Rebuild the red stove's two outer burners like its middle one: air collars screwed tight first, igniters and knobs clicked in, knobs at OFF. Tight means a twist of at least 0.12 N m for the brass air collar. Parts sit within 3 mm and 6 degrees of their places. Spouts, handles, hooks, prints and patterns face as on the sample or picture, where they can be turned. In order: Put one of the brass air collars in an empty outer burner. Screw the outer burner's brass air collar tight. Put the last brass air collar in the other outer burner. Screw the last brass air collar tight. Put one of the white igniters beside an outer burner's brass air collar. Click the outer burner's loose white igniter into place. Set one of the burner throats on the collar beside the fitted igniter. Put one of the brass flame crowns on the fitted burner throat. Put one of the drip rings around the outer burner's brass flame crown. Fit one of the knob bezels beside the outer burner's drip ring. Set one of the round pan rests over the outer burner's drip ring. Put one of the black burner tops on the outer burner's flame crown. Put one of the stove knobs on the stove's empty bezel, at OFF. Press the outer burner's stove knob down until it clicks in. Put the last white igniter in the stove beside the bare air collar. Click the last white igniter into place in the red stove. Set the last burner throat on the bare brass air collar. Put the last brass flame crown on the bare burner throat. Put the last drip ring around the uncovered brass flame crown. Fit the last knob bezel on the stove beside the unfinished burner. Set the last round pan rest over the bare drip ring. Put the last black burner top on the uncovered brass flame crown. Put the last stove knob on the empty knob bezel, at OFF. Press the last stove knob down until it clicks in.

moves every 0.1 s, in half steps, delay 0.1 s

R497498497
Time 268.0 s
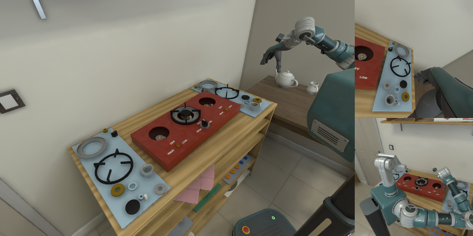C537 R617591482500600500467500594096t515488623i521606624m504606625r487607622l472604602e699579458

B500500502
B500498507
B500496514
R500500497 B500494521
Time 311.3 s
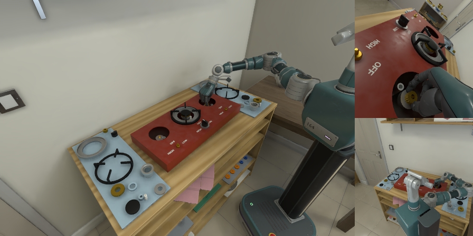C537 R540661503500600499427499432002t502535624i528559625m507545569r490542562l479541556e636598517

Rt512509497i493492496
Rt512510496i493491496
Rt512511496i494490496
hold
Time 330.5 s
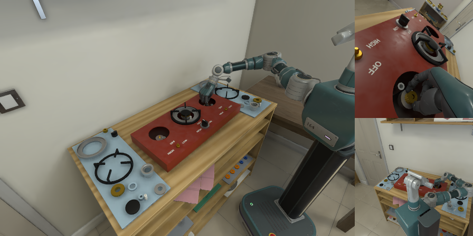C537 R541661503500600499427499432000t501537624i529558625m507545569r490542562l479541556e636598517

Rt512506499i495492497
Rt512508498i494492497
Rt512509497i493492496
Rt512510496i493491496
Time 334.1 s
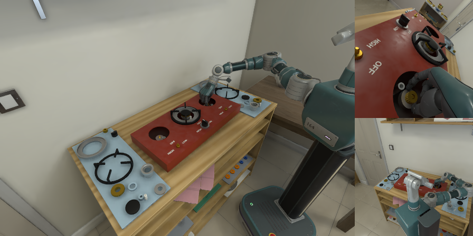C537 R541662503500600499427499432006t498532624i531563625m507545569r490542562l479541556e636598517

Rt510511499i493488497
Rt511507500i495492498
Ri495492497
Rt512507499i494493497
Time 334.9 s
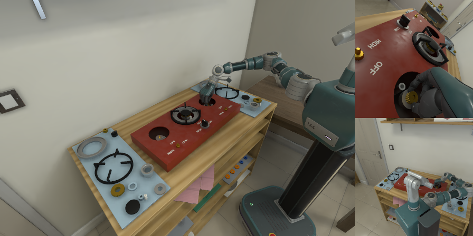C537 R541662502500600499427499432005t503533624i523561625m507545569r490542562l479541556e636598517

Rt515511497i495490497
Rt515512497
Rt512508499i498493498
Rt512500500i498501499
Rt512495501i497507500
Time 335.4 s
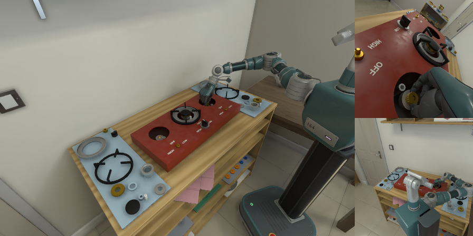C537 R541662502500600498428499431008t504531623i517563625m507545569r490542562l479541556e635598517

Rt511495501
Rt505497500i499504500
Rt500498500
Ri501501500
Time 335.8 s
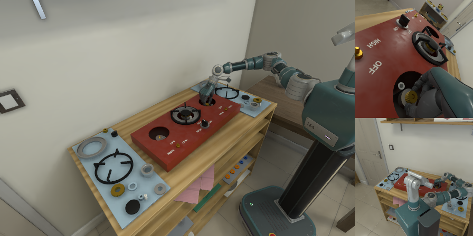C537 R541662503500600499427499432016t516526624i515569625m507545569r490542562l479541556e636598517

Rt500501500i500499500
Rt500500501m500500502r500499501l500500501
Ri500499500r500498504l500500502
Rt500499500
R499498497t500499500i500501500m499500502r500500502l500499501
R498498496r500500501l500499501
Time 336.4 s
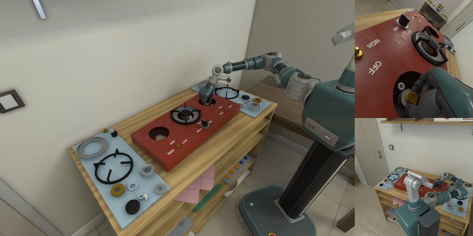C537 R541662503500600499427499432017t515525625i515569625m507545571r490540565l478541557e636598517

R498500496
R499500497m500499501r500500501
Rl500499501
hold
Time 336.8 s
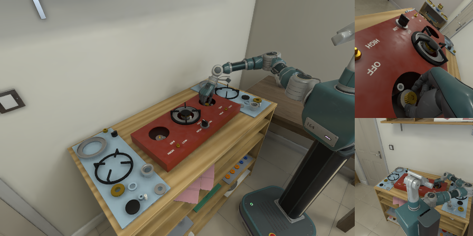C537 R540662502500600499427499432018t515524624i515570625m506544573r490540566l478539559e635598517

Rm500499501
Rt500505500i500496500l501500501
hold
Rt500505500
Rt500500499i500496500
hold
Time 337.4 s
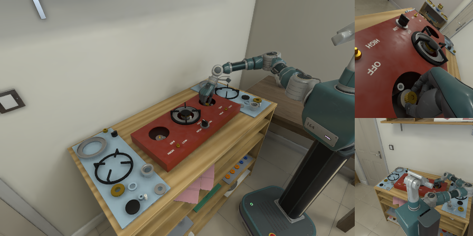C537 R540662503500600499427499432012t515527625i516566625m506543574r490540566l479539560e635598517

Rt500499500i500496500
Rt501516496i501488496m500500499r500500499l500500499
Rt503533488i504473488m500500497r500500497l500500497
Rt506545478i508461478
Rt505543478m500500497r500500497l501500497
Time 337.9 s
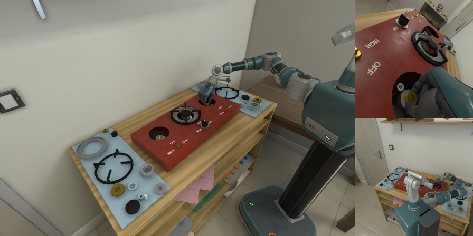C537 R540662503500600499427499432009t515529624i519563625m506543573r490540565l479539559e635598517

R501496494500502500500i498463478m500500497r500500497l501501498
R497496501500508500500t511541479m500500497r500500497l501501498
R495498501499510502500t513541478m500500497r500500497l500500498
R495498501501508503500t514541478i506463478m500500497r500500497l500500498
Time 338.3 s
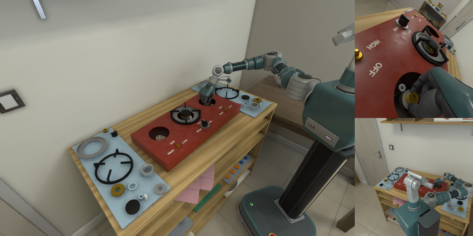C537 R541662502501600498425500434007t509531623i518562625m506543569r490540562l479540555e636598517

R496496500502506501500
R496496500502506501500i505463479m500500497r500501497l500501498
R497498501500506500500
R497498501500506500500
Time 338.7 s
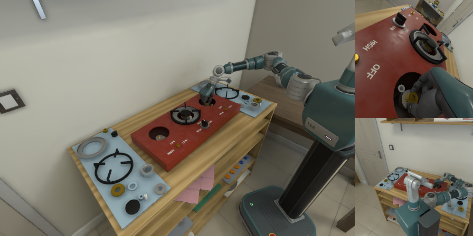C537 R541662502500600499422500437008t513530624i517562624m506543566r490540559l479540553e637598517

R497496501501506503500t511541478m500501498r499501499l500501499
hold
R497498501500504500500
R497498501500504500500i506463479m500501500r500502499l500500499
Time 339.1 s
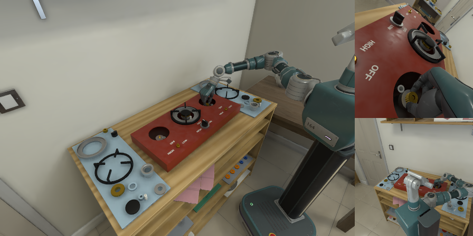C537 R541662502500600499421499439008t514530624i517563625m506544563r490541557l478542552e637598517

R497498501500504500500
R501500498500500500500
hold
Rt512542477
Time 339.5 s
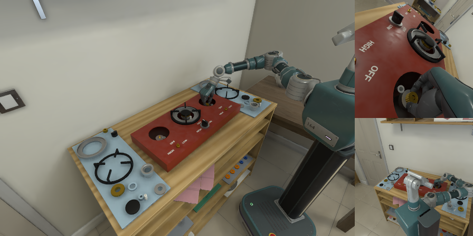C537 R541662502501600498420500440009t513530624i517563624m506545563r490543556l478542551e637597517

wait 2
Rt511539481i505466482
Rt506518494i502483494
Rt500499500i499500500
Rt500499500i500501500
Rt500499500i500501500
Rt500499500i500501500
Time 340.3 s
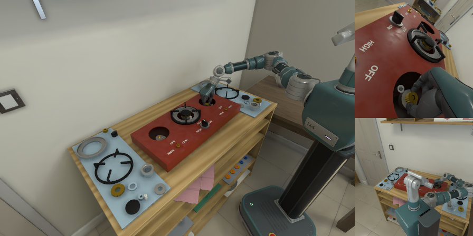C537 R540662502501600498420500440013t513528624i517566625m506545563r490543556l478542551e637597517

Rt501497500i500503500
Rt502493500i499507500m500499505r500498504l500498504
Rt502494500i499508500m500500506r500499504l500499503
Rt501497500i498504500m500500506r500498507l501498506
Ri499499500m500500506l501500503
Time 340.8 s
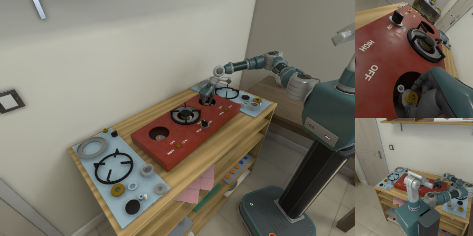C537 R541662502501600498420500440021t514522624i516572625m506544567r490541559l478540553e637597517

R501490498t500501500m500499505r500500503l500500503
R501478498m500499504r500500502l500500502
R502456497r500500502
R500432496502500501500
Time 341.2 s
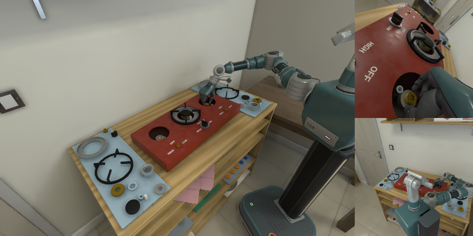C537 R541660502501600498420500440020t515522624i515571625m506544573r490541564l478540557e638597517

R501418498r500500502l501500501
R501418498501500503500
R502434497
R502458497
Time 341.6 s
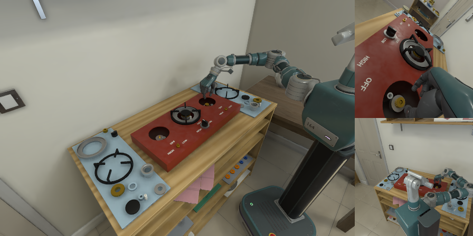C537 R541644502499600499420499440020t515522624i515571625m506543574r490541566l479540559e640596517

R499478497
hold
hold
hold
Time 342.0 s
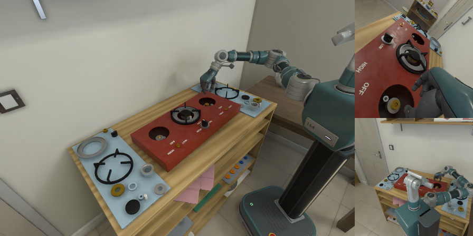C537 R540638502499600499420499440020t515522624i515571625m506543574r490541566l479540559e639595517

hold
B501500500
B504502500
B510505500
B516508500
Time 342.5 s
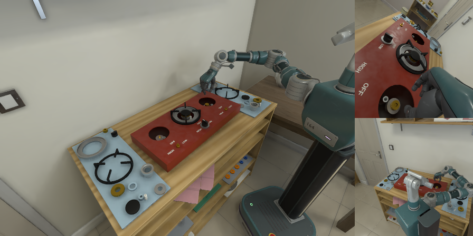C537 R540638502499600499420498440020t515522624i515571625m506543574r490541566l479540559e639595517

B523511500
R498500496 B529514500
B534517500
B539520501
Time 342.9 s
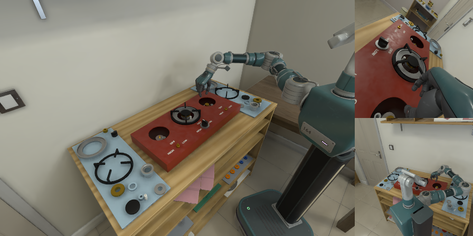C537 R531638493499600499420499440020t515522624i515571625m506543574r490541566l479540559e631595510

B543522501
B548523500
B552525500
B555527500
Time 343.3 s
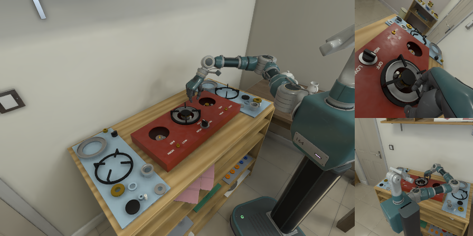C537 R515638478499600499420499440020t515522624i515571625m506543574r490541566l479540559e616595495

B558529500
B561530500
B563531500
B564532500
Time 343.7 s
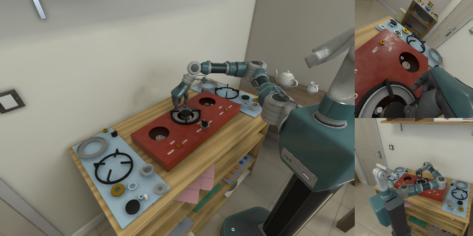C537 R494638458499600499420499440020t515522624i515571625m506543574r490541566l479540559e596595476

B564532500
B564532501
B564531501
B563531500
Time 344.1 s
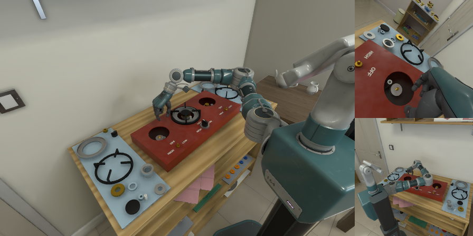C537 R471638436499600499420499440020t515522624i515571625m506543574r490541566l479540559e573595454

B561530500
B559529500
B556528500
B553526500
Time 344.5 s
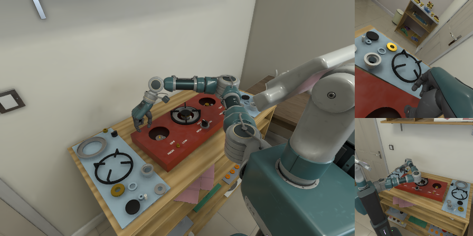C537 R449638416499600499420499440020t515522624i515571625m506543574r490541566l479540559e550595433

B549524500
B544522500
B539520500
B535517500
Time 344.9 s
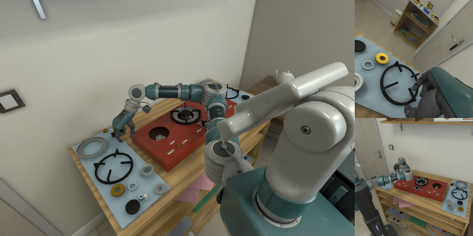C537 R432638400499600499420499440020t515522624i515571625m506543574r490541566l479540559e533595416

B530514500
B524512500
B517509500
B511506500
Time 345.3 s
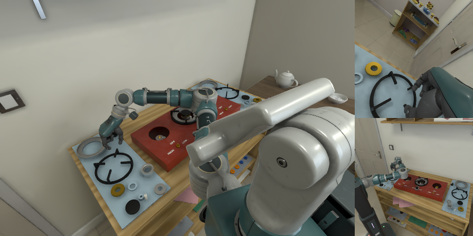C537 R422638390499600499420499440020t515522624i515571625m506543574r490541566l479540559e522595406

B505502500
hold
hold
hold
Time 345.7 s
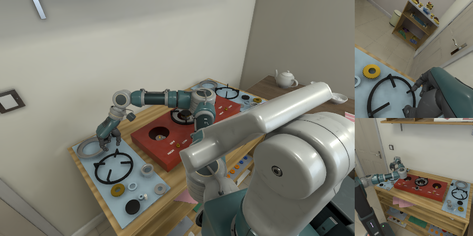C537 R421638389499600499420499440020t515522624i515571625m506543574r490541566l479540559e520595404

hold
hold
hold
hold
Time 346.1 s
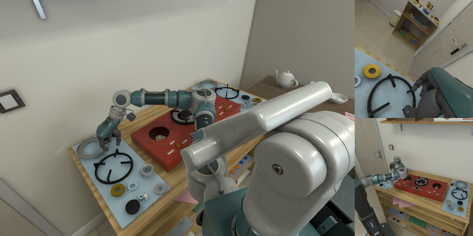C537 R421638389499600499420499440020t515522624i515571625m506543574r490541566l479540559e520595404

R496494507500502500500t500498500i499502500
R490490517500506500500
R481492533500514500500i500501500
R475500546500524500500
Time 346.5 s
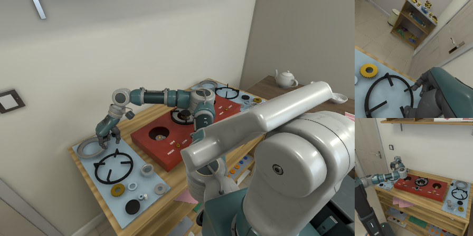C537 R419637392499600499418499442022t515521624i515573625m506544574r490541566l479540559e519595404

R472504551502532501500
R472506551502536501500
R472508548502538501500
R472510548500538500500
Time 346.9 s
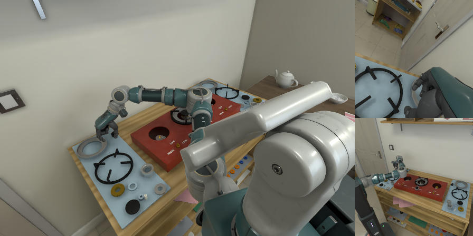C537 R413638403499600499407499464023t515520624i515573625m506544574r490541566l479540559e516594404

R473510549500536500500
R473510549502536501500
R472510548502536501500
R473510549502536501500
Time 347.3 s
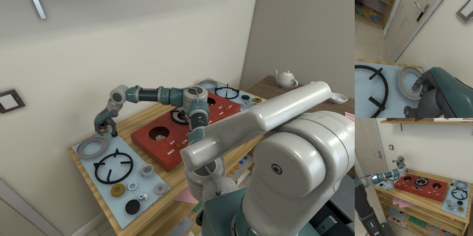C537 R407640415499600499400499491023t515520624i515573625m506544574r490541566l479540559e512593404

R473512549502538501500
R473514549502538501500
R472514548500536500500
R472514548500536500500
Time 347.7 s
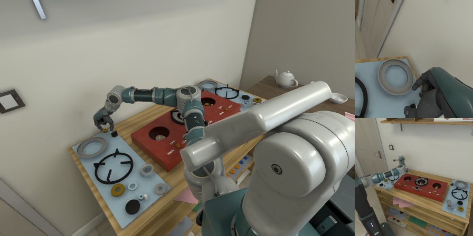C537 R400643426499600500402499519023t515520624i515573625m506544574r490541566l479540559e506592404

R474514548503536499500
R474514548503536499500
R474516548502538501500
R474516548502536501500
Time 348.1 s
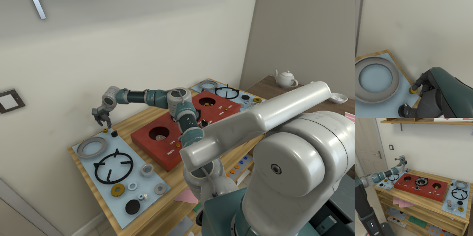C537 R394647437499600500411499545023t515520624i515573625m506544574r490541566l479540559e497594403

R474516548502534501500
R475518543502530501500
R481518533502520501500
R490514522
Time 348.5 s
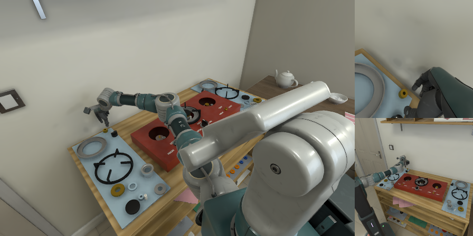C537 R388651448499600500424499565023t515520624i515573625m506544574r490541566l479540559e485597400

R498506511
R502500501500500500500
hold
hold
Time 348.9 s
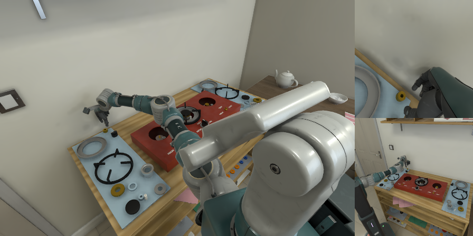C537 R387653450499600500425499567023t515520624i515573625m506544574r490541566l479540559e481599398

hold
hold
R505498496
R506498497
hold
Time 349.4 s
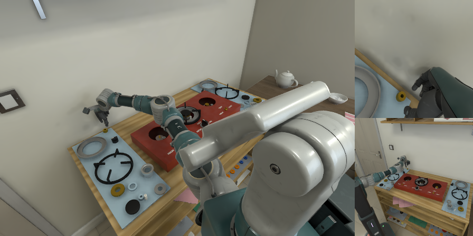C537 R387653450499600500425499566023t515520624i515573625m506544574r490541566l479540559e481599398

hold
hold
R497498501
R492500502
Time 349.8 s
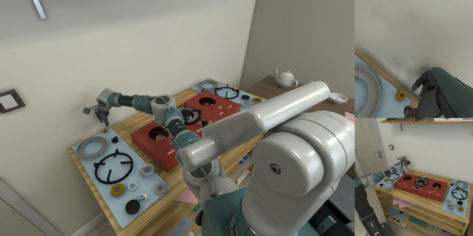C537 R387653450499600501425499566023t515520624i515573625m506544574r490541566l479540559e481599398

R486508504
R484520504502502501500
R490532501
R501536498
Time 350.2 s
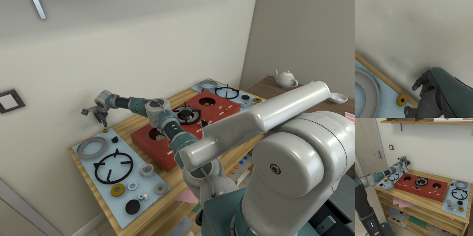C537 R383656452499600501426498567023t515520624i515573625m506544574r490541566l479540559e476601396

R505526499500500500500
R505516499
hold
hold
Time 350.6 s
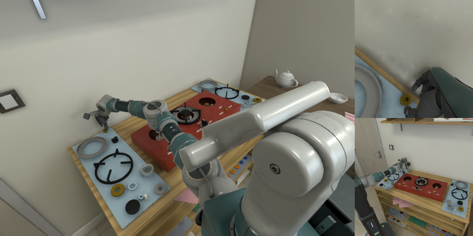C537 R383662452499600501426499567023t515520624i515573625m506544574r490541566l479540559e474602395

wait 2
R505498496
R503502495
R503504495
R503506495
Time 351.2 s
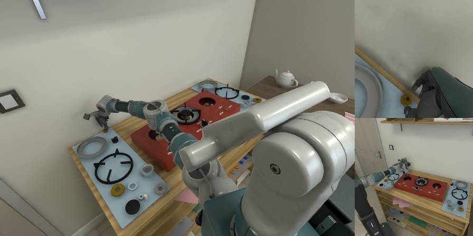C537 R383662452499600501426499567023t515520624i515573625m506544574r490541566l479540559e474603395

R505506496
R505506496
R503506495
R503508495
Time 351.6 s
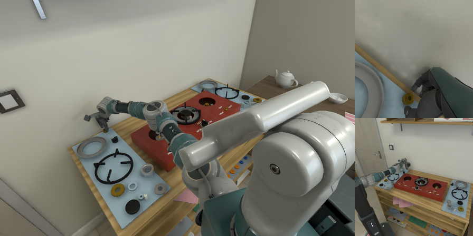C537 R383664452499600501426499567023t515520624i515573625m506544574r490541566l479540559e474603395

R504508498
R504506498
R505504496
hold
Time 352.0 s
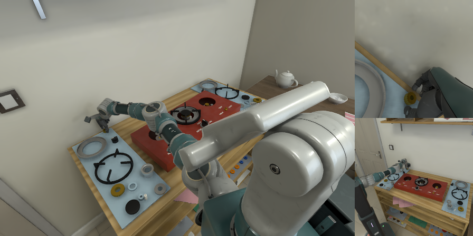C537 R383667452499600501426499567023t515520624i515573625m506544574r490541566l479540559e473604394

hold
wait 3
Rt501505500i500496500
hold
Ri500496500
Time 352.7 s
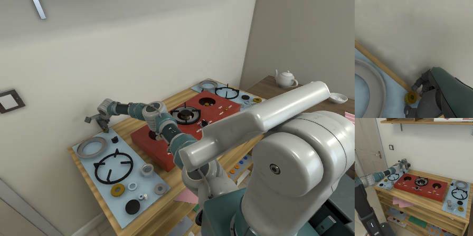C537 R383667452499600501426499567020t515523624i515571625m506544574r490541566l479540559e474604394

Rt500503500i500496500
Rt500503500i500496500
Ri500496500
Rt500503500i500496500
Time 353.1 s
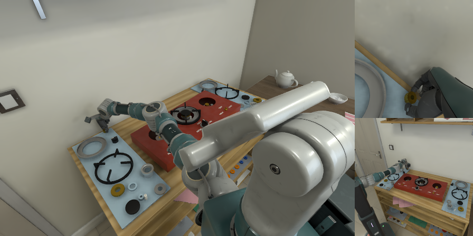C537 R383667452499600501426499567013t515527624i516567625m506544574r490541566l479540559e474604394

Rt500503500i500496500
Rt499500500i500499500
Rt500506499i501493498m500500499r500500499
Rt501512497i502487496m500500497r500500497l500500497
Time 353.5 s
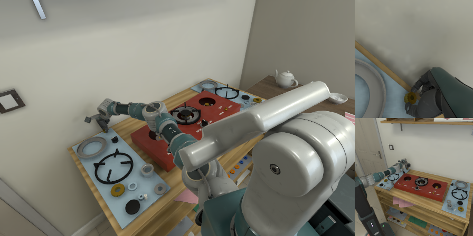C537 R383667452499600501426499567012t515527624i515565626m506544574r490541566l479540559e474604394

Rt502517495i502484494
R504492498i502485495m500500497r500500497
R503480495t502517495i502484495m500500497r500500497l501501498
R504464486500494500500m500500497l501501498
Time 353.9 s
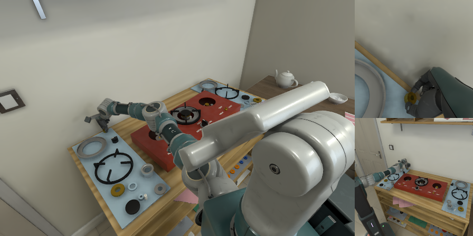C537 R383666452499600501426499567010t515529624i516563625m506544571r490541563l479540556e474604394

R506448471500484500500m500500497r500500497l500501498
R507442456500474500500m500500497r500500497l500500498
R506446443500468500500
R505452436500466500500m500500497r500501497l500501498
